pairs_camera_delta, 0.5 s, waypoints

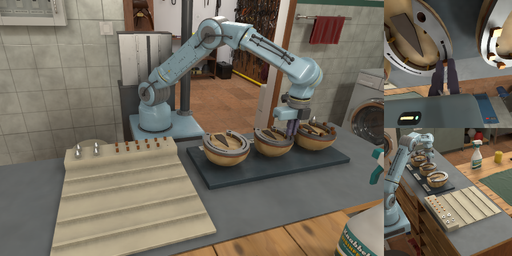R 338 10 850, -3 90 43, 95 -12 30, 8. Base. Camera 486, 3 -90 -44

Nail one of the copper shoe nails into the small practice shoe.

position x=+0 y=+1 z=+0 rotation rx=+0.4 ry=-0.3 rz=+0.7 grip=+15 | base forward=+0 left=+0 turn_left=+0.0
